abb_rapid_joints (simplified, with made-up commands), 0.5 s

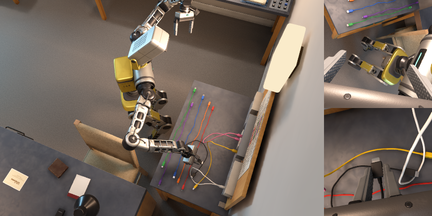R joints 71 119 -95 114 68 -37 38, 293 -592 109, 49 -27 -83, -48 -88 0, 19. L joints 106 43 -55 94 136 -107 14, 337 130 465, -20 -53 -82, -84 -34 43, 110. Torso joints 386. Base. Camera 133 -1011 1823, 0 43 -90, 98 -15 -8
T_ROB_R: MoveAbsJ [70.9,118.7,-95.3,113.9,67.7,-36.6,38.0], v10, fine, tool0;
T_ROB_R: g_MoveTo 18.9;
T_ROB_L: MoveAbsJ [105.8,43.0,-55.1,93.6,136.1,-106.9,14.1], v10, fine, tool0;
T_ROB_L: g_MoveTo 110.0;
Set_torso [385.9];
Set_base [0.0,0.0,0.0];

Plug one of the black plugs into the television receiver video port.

T_ROB_R: MoveAbsJ [70.4,101.8,-94.3,87.5,76.9,-31.7,28.6], v300, fine, tool0;
T_ROB_R: g_MoveTo 0.0;
Set_base [0.1,-0.1,0.0];
